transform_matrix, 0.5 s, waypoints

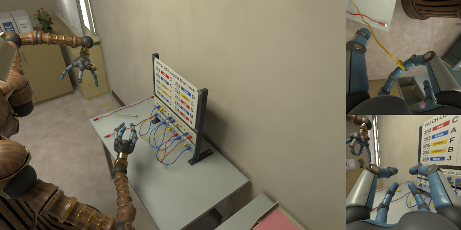R 584 158 1024, 45 84 31, 73 -14 -67, 50, tips 0 -35 179, 35 0 179, 0 34 179, -35 0 179. L 393 637 1124, -38 -6 -92, -20 -97 15, 9, tips 0 13 161, 116 0 177, 0 -16 164, -115 0 177. Base. Camera 374 -920 2049, 33 68 -65, 91 -42 2
right matrix: 0.517 0.728 0.450 0.584 -0.528 -0.142 0.837 0.158 0.674 -0.670 0.311 1.024; gripper: 0.050; thumb: 0.000 -0.035 0.179; index: 0.035 0.000 0.179; middle: 0.000 0.034 0.179; ring: -0.035 0.000 0.179
left matrix: 0.903 -0.201 -0.380 0.393 -0.243 -0.968 -0.064 0.637 -0.355 0.150 -0.923 1.124; gripper: 0.009; thumb: 0.000 0.013 0.161; index: 0.116 0.000 0.177; middle: 0.000 -0.016 0.164; ring: -0.115 0.000 0.177
base: 0.000 0.000 0.000

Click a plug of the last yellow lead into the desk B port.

right matrix: 0.517 0.728 0.450 0.585 -0.529 -0.142 0.837 0.158 0.673 -0.671 0.311 1.023; gripper: 0.049
left matrix: 0.586 -0.722 -0.367 0.481 -0.755 -0.651 0.076 0.535 -0.294 0.233 -0.927 1.101; gripper: 0.000; thumb: 0.000 0.006 0.155; middle: 0.000 -0.003 0.154; ring: -0.116 0.000 0.176
